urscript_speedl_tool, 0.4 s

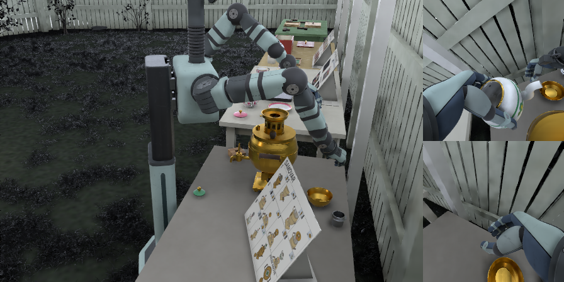R 499 752 1376, -4 74 67, 96 21 -17, 23, tips 13 21 104, 17 57 105, 3 57 105, -10 58 102. L 407 567 1497, -2 97 -25, -100 -4 -8, 81, tips 12 12 102, 18 -87 105, 3 -86 106, -11 -83 103. Base. Camera 1611, 0 44 90, 100 0 0

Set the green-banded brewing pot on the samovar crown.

speedl(in_tool([0.000, 0.000, 0.000, 0.00, 0.00, 0.00]), a=5) # right
rq_move(183) # right
set_thumb([0.000, 0.000, 0.000]) # right
set_index([0.000, 0.000, 0.000]) # right
set_middle([0.000, 0.000, 0.000]) # right
set_ring([0.000, 0.000, 0.000]) # right
speedl(in_tool([0.103, 0.110, -0.139, 0.06, 0.01, -0.30]), a=5) # left
rq_move(30) # left
set_thumb([0.001, 0.003, 0.000]) # left
set_index([0.000, 0.000, 0.000]) # left
set_middle([0.000, 0.000, 0.000]) # left
set_ring([0.000, 0.000, 0.000]) # left
set_base([0.000, 0.000, 0.000])
